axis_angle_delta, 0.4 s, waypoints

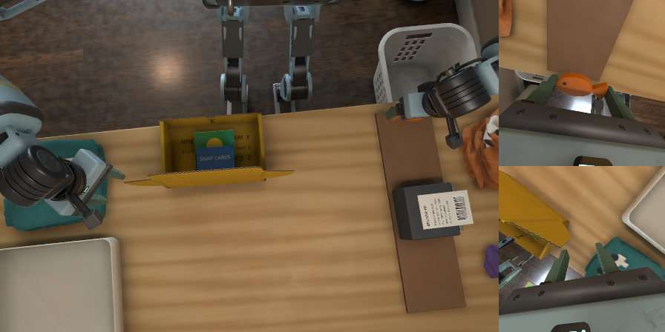R 473 -349 177, -1 20 -98, 79 -60 -13, 51. L 305 312 88, -12 -1 -99, 9 -100 0, 87. Base. Camera 552 -72 942, -15 1 -99, 2 100 0

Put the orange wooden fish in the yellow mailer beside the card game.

right position: 0.0 0.0 0.0
left position: 1.2 -7.3 3.8; rotation: 0.01 0.71 -0.71 0.7; gripper: 8.4
base: 0.0 0.0 0.0
